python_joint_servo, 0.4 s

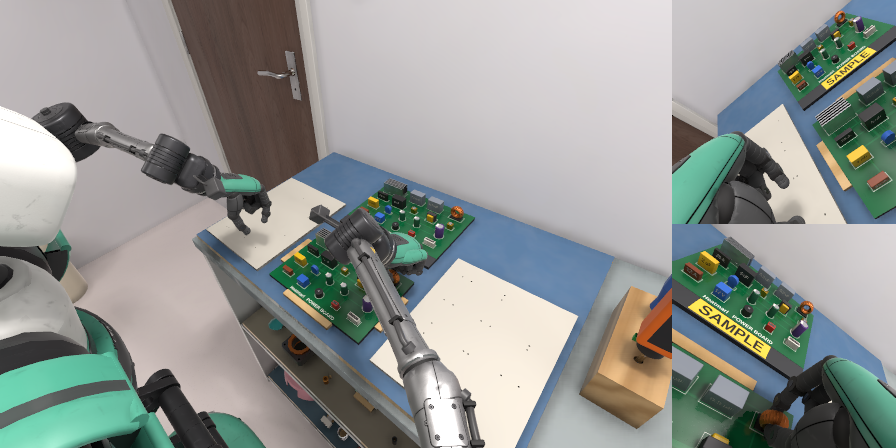R joints 99 58 -86 118 50 -74 69, 569 -174 46, 3 0 -100, 100 -6 3, 0, tips 20 38 124, 24 55 125, 7 45 63, -10 43 56, -22 42 51. L joints 119 53 -92 136 65 -86 84, 456 102 116, -1 0 -100, -100 -1 1, 17, tips 15 -25 124, 15 -70 125, 7 -43 74, -10 -40 66, -21 -39 60. Torso joints 136. Base. Camera 217 -424 551, 51 57 -64, 69 -72 -10
right.servo_j([1.729, 1.004, -1.501, 2.057, 0.879, -1.288, 1.197])
right.gripper.move(0.000)
right.move_thumb(0.020, 0.038, 0.124)
right.move_index(0.024, 0.055, 0.125)
right.move_middle(0.007, 0.045, 0.063)
right.move_ring(-0.010, 0.043, 0.056)
right.move_little(-0.022, 0.042, 0.051)
left.servo_j([2.079, 0.931, -1.605, 2.371, 1.143, -1.504, 1.465])
left.gripper.move(0.017)
left.move_thumb(0.015, -0.025, 0.124)
left.move_index(0.015, -0.070, 0.125)
left.move_middle(0.007, -0.043, 0.074)
left.move_ring(-0.010, -0.040, 0.066)
left.move_little(-0.021, -0.039, 0.060)
torso.move(0.136)
base.move(0.000, 0.000, 0.000)

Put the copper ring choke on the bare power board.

right.servo_j([1.731, 1.000, -1.496, 2.060, 0.887, -1.289, 1.192])
right.move_thumb(0.016, 0.059, 0.116)
right.move_index(0.019, 0.039, 0.118)
left.servo_j([2.077, 0.932, -1.607, 2.371, 1.140, -1.502, 1.465])
left.move_middle(0.007, -0.044, 0.074)
left.move_little(-0.021, -0.039, 0.059)
base.move(0.000, 0.000, 0.001)
